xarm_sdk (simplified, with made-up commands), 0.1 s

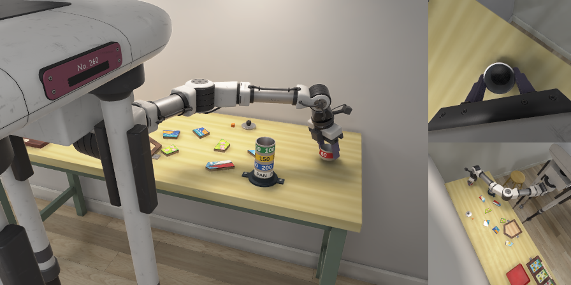R 777 -483 42, 26 -24 -93, -67 -74 1, 57. Base. Camera -331 -491 663, 81 31 -49, 35 -94 -1
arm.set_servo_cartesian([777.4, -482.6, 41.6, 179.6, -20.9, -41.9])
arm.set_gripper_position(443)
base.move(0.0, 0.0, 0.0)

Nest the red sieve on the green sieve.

arm.set_servo_cartesian([775.3, -480.4, 81.6, 179.6, -20.8, -41.9])
arm.set_gripper_position(372)
base.move(-0.1, 0.0, 0.0)
